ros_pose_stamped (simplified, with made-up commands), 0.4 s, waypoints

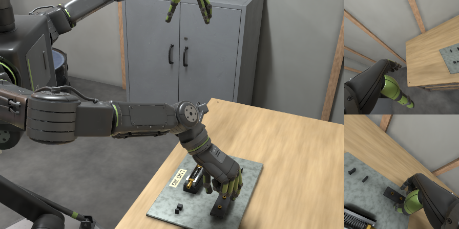R 606 -290 61, 0 1 -100, 93 -37 0, 27, tips 15 18 125, 15 76 125, 6 43 74, -10 41 66, -22 39 59. L 517 167 344, 0 0 -100, -100 0 0, 96, tips 15 12 123, 21 -106 124, 4 -106 125, -13 -107 122, -28 -104 102. Camera 507 -1070 737, -2 86 -51, 100 3 1
right_pose: {position: {x: 0.6063, y: -0.2903, z: 0.0610}, orientation: {x: -0.827, y: -0.562, z: -0.002, w: 0.002}}
right_gripper: {position: 0.0272}
right_thumb: {thumb_x: 0.0153, thumb_y: 0.0176, thumb_z: 0.1247}
right_index: {index_x: 0.0151, index_y: 0.0763, index_z: 0.1255}
right_middle: {middle_x: 0.0062, middle_y: 0.0432, middle_z: 0.0744}
right_ring: {ring_x: -0.0095, ring_y: 0.0405, ring_z: 0.0659}
right_little: {little_x: -0.0215, little_y: 0.0388, little_z: 0.0593}
left_pose: {position: {x: 0.5172, y: 0.1670, z: 0.3440}, orientation: {x: 0.707, y: -0.707, z: -0.001, w: 0.000}}
left_gripper: {position: 0.0960}
left_thumb: {thumb_x: 0.0150, thumb_y: 0.0120, thumb_z: 0.1231}
left_index: {index_x: 0.0211, index_y: -0.1056, index_z: 0.1242}
left_middle: {middle_x: 0.0040, middle_y: -0.1062, middle_z: 0.1253}
left_ring: {ring_x: -0.0126, ring_y: -0.1069, ring_z: 0.1215}
left_little: {little_x: -0.0282, little_y: -0.1044, little_z: 0.1022}

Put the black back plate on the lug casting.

right_pose: {position: {x: 0.6115, y: -0.2924, z: 0.0443}, orientation: {x: -0.827, y: -0.561, z: -0.002, w: 0.002}}
right_gripper: {position: 0.0270}
right_thumb: {thumb_x: 0.0154, thumb_y: 0.0176, thumb_z: 0.1247}
right_index: {index_x: 0.0149, index_y: 0.0758, index_z: 0.1255}
right_middle: {middle_x: 0.0062, middle_y: 0.0433, middle_z: 0.0746}
right_ring: {ring_x: -0.0095, ring_y: 0.0406, ring_z: 0.0659}
right_little: {little_x: -0.0214, little_y: 0.0388, little_z: 0.0593}
left_pose: {position: {x: 0.5172, y: 0.1671, z: 0.3440}, orientation: {x: 0.707, y: -0.707, z: -0.001, w: 0.000}}
